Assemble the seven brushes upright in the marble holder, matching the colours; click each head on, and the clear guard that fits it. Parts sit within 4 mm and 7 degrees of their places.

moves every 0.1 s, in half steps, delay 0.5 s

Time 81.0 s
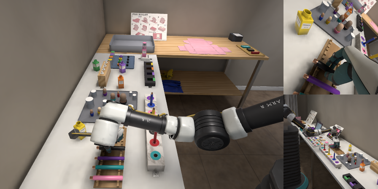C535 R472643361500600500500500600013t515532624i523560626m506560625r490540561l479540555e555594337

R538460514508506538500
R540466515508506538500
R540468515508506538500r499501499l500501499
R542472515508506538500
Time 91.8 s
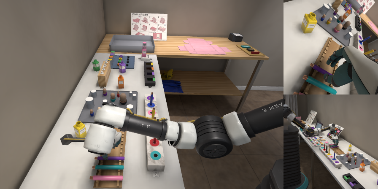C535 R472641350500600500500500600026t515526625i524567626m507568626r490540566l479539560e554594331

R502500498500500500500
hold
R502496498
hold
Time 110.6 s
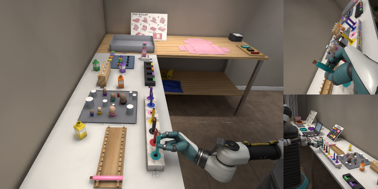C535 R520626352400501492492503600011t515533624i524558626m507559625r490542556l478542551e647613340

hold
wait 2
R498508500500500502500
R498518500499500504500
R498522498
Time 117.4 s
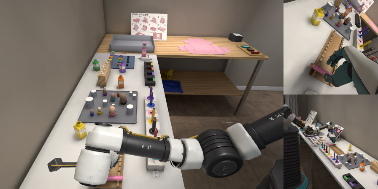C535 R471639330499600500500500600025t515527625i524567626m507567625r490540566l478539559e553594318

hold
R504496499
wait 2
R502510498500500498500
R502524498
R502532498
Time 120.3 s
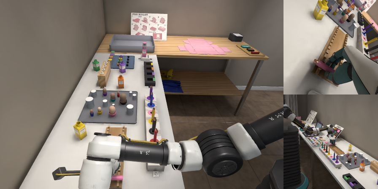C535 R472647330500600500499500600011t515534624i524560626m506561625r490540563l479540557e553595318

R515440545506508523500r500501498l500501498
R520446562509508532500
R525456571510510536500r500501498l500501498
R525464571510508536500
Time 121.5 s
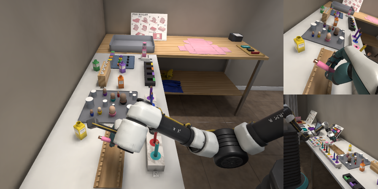C535 R479625356457590512512492599011t515534624i524560626m506561625r490542556l478542551e575610337

R545474570510502538500
R548476568510500538500
R548478566508498536500
R548478564506498535500
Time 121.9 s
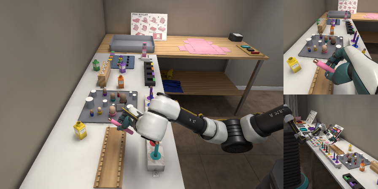C535 R485619372436574520518489598011t515534624i524560626m506561625r490543556l478542551e589611354

R547480560505496533500
R547484558503494531500
R544490554500494528500
R543496549498494526500
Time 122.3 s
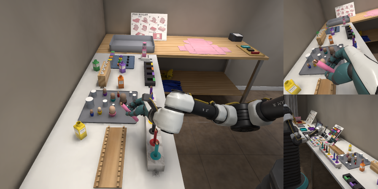C535 R493614386419553525522488597011t515534624i524560626m506561625r490543556l478542551e605602374

R541504545496492526500
R540512543496490526500
R544524542496488526500
R546534540494486525500
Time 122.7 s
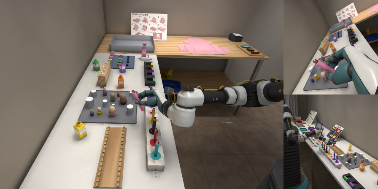C535 R502610399408533522520490597011t515534624i524560626m506561625r490543556l478542551e617586390

R543546535494488523500
R534554528495490519500
R524552514496494512500
R512540504497496506500
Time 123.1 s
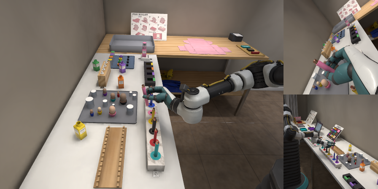C535 R511612409403516515515496599011t515534624i524560626m506561625r490543556l478542551e622572397

R502520498
R500506498
hold
Rt500509497i499493498m500496499
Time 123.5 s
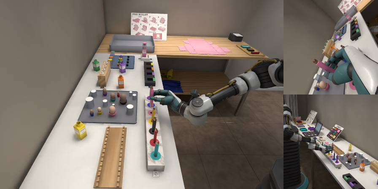C535 R518622415400502506507502600011t515534624i524560626m506561625r490543556l478542551e629578393

hold
hold
R498496498
R496496497
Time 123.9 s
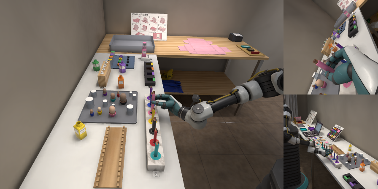C535 R519626416400500505505503600011t515534624i524560626m506561625r490543556l478542551e630582390

Rt502510497i499495498
hold
hold
R498502498498500500500
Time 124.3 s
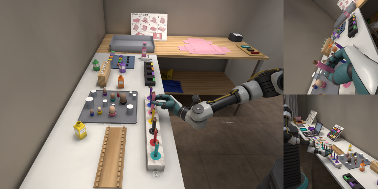C535 R520626416400500505505503600011t514533624i524559626m506561625r490543556l478542551e630582391

R499506496496500499500
R499510496496500499500
R498512498
R498514498
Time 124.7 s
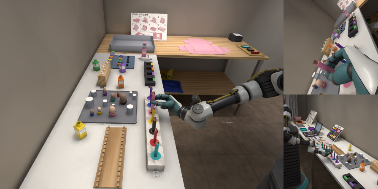C535 R519626416400500505505503600011t514534624i524559625m506561625r490543556l478542551e630582390

R498514498
Rt503510498i499494498
hold
hold
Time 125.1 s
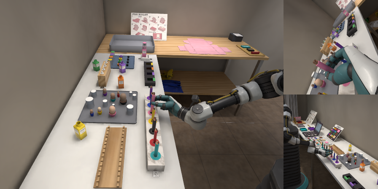C535 R519628415400501505505505600011t514534624i524559625m506561625r490543556l478542551e630584389

R500506498
R500514498
R500522498
R498522498
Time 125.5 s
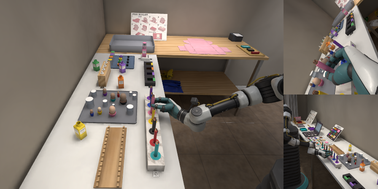C535 R519631415400501505505505600011t514533624i524559625m506561625r490543556l478542551e631587387

R498522498
R498518498
R500510498
hold
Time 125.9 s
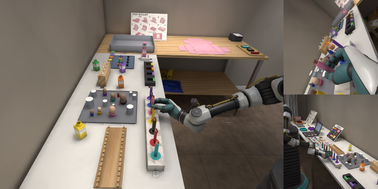C535 R519633415400501505505505600011t515533625i524559625m506560625r490543556l478542551e631590385

hold
Rt502508498i499496499m500497499
Rt501503500i500498500m500499500
Rt500499500i500501500m500501500
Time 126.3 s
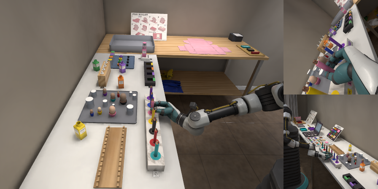C535 R519637415400501505506505600011t515533625i524559625m506560625r490543556l478542551e631594381

Rt500497500i500503500m500503500
Rt500495500i500505500m500505500
Rt500493500i500507500m500507500r500498505l500498504
Rt500496500i500505500m500504500l500499503
Rr500498509l501498505
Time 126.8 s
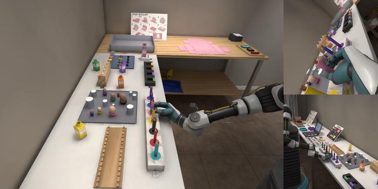C535 R519638415400501505505505600013t515533625i524560626m506561626r490543556l478542551e631594381

Rr500499508l501500503
Rm500499500r500500509l500500503
R500494498l500500502
R511484498
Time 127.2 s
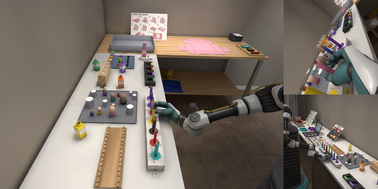C535 R519638415400501505505505600025t514527625i524566626m506567626r490541558l478540553e631594381

R525470498502500500500r500500502l501500501
R537452498508498499500r500500499l501500501
R541436498516496499500r500499497
R533426499525492498500l500499501
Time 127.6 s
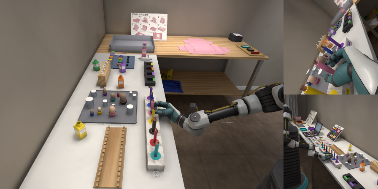C535 R519638415400501506506505600027t514526625i524568626m506567626r490540569l478540557e631594381

R518424501533488499500r500500498
R498430502537484498500r500500498
R482438501537484498500
R468446499535482496500r500500499
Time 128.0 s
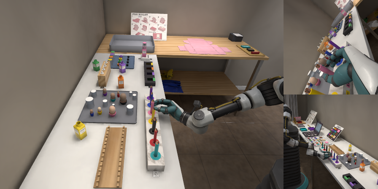C535 R525631415400501505505502600026t514526625i524568626m506567626r490540570l479540559e634581390

R458454499533482493500
R449462500532482491500
R445468501532482489500
R443472501532482487500
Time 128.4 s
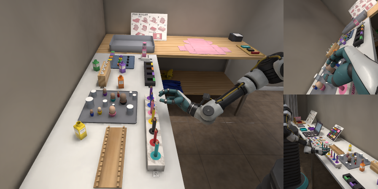C535 R528617416400503496495479598026t514526625i524568626m506567626r490540567l479539560e629564399

R441476499532482487500
R442484493531482485500
R445490489529482482500
R445494487528484480500
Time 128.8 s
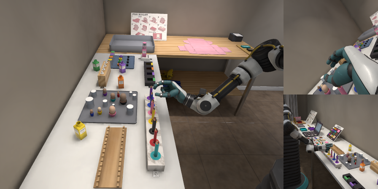C535 R519609415402510484482458589026t514526625i524568626m506567626r490540566l479539560e622557402

R448498486528484478500
R448500482528484478500
R451502480528484478500
R453504478528484478500
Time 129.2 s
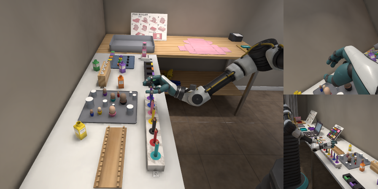C535 R507606414406525475465442574026t514526625i524568626m506567626r490540566l479539560e620560402

R455504477528484476500
R459504477526484476500
R463502478526484478500e471526489
R473502479521486483500e478532484
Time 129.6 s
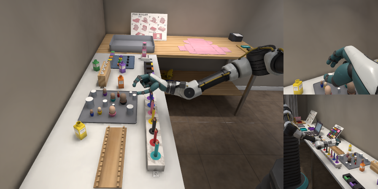C535 R496607411414543471449435556026t514526625i524568626m506567626r490540566l479539560e618566400

R483498481514490488500e485534481
R486500484512494490500
R488496484511494492500
R486498484514492490500
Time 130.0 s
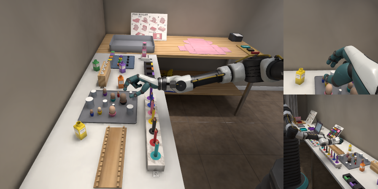C535 R487610408426562472432436536026t514526625i524568626m506567626r490540566l479539560e613573397

R481500481518488487500
R478504476523484481500
R476504476526480480500
R477504478526480480500
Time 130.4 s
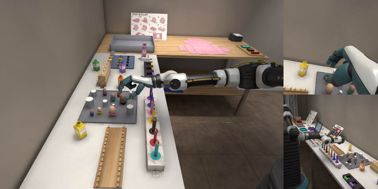C535 R484611406433570474425438525026t514526625i524568626m506567626r490540566l479539560e611578394

R481502481521482483500
R486502484518486487500
R492500489511490492500
R497498493507494495500
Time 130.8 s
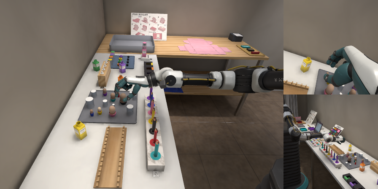C535 R480613402444581480417445508026t514526625i524568626m506567626r490540566l479539560e603583391

hold
R501496496
hold
hold
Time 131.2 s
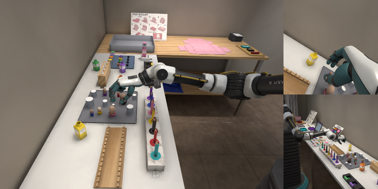C535 R476614399456589486412454491026t514526625i524568626m506567626r490540566l479539560e595586387

hold
hold
hold
R505496497
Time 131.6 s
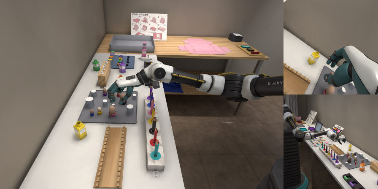C535 R476615399457589487411456488026t514526625i524568626m506567626r490540566l479539560e594587386

hold
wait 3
B499499501
B498497502
B497495504
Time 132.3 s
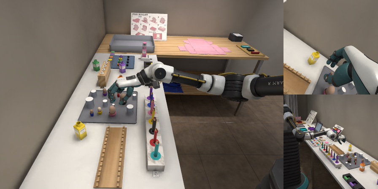C535 R476615399457589487411456488026t514526625i524568626m506567626r490540566l479539560e595586386

B496494506
B494492507
B493490509
B492488510
B491486512
B490484513
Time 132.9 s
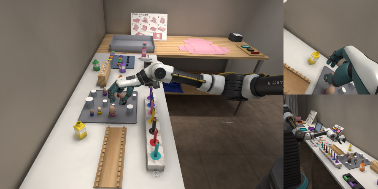C535 R476615399457589486411456487026t514526625i524568626m506567626r490540566l479539560e595586388

B489482515
B488481516
B486479518
B485478519
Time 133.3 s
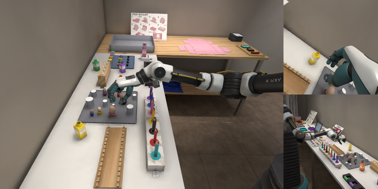C535 R476615400458589485412456485026t514526625i524568626m506567626r490540566l479539560e595586392

B485476520
B484475521
B483473522
B482472524
